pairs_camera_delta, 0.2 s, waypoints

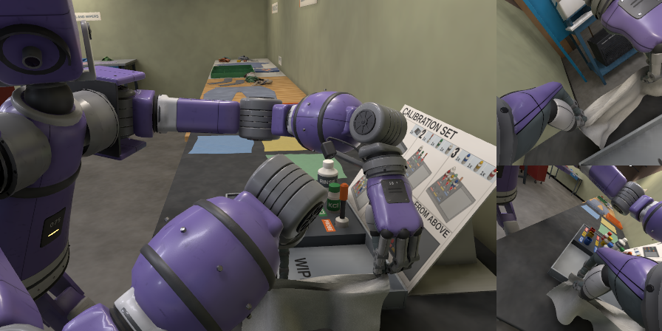R 26 177 568, 3 93 36, -4 -36 93, 0, tips 20 49 120, 19 61 124, 4 43 123, -13 49 121. L 207 155 578, 3 93 35, -4 -35 93, 0, tips 15 -47 123, 22 -50 126, 3 -45 124, -12 -47 122. Base. Camera 480, -3 -93 -36

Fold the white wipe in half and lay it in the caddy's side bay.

R: position x=-2 y=+1 z=+35 rotation rx=-0.4 ry=-0.6 rz=-0.6 thumb thumb_x=+1 thumb_y=+26 thumb_z=-17 index index_x=+0 index_y=-20 index_z=-8 middle middle_x=+1 middle_y=-9 middle_z=-5 ring ring_x=+0 ring_y=+0 ring_z=+0 | L: position x=-1 y=+3 z=+37 rotation rx=+0.2 ry=-0.4 rz=-0.1 thumb thumb_x=+6 thumb_y=-37 thumb_z=-24 index index_x=-5 index_y=+27 index_z=-15 middle middle_x=+2 middle_y=+11 middle_z=-6 ring ring_x=+0 ring_y=+0 ring_z=+0 | base forward=+0 left=+0 turn_left=+0.0
